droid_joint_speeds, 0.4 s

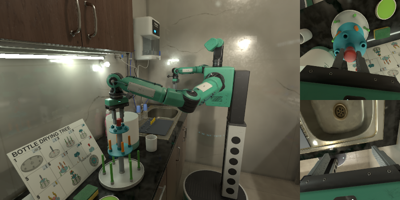R joints 125 79 -122 114 -83 89 -146, 476 -449 289, 0 0 -100, -1 -100 0, 110. L joints 66 72 -41 61 70 -109 135, 539 747 315, -1 0 -100, 46 89 0, 30. Torso joints 757. Base. Camera 120 1424 609, 33 -91 -23, -94 -34 -2

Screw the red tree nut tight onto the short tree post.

[0.00, 0.00, 0.00, 0.00, 0.00, 0.00, 0.00, 0.00, 0.00, 0.01, -0.03, 0.01, 0.03, 0.02, -1.00, 1.00, 0.000, 0.000, 0.000, 0.000]
